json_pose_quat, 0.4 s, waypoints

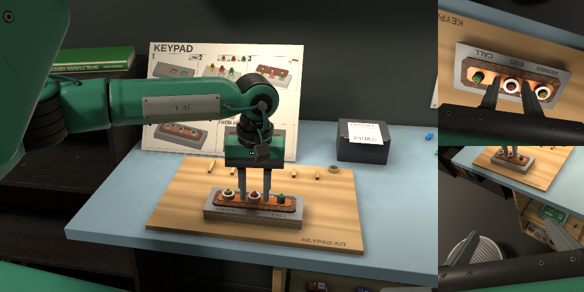R 374 -320 184, 49 55 -68, 72 -69 -4, 110. L 662 -56 58, 0 0 -100, -17 99 0, 35. Camera 0 -205 523, 84 28 -46, 30 -95 -3
{"right": {"position": [0.374, -0.320, 0.184], "rotation": [0.172, -0.846, -0.353, -0.360], "gripper": 0.110}, "left": {"position": [0.662, -0.056, 0.058], "rotation": [0.000, 0.085, -0.996, 0.001], "gripper": 0.035}}

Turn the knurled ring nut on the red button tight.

{"right": {"rotation": [0.171, -0.846, -0.353, -0.361]}, "left": {"position": [0.661, -0.056, 0.058], "rotation": [0.001, 0.498, -0.867, 0.000]}}
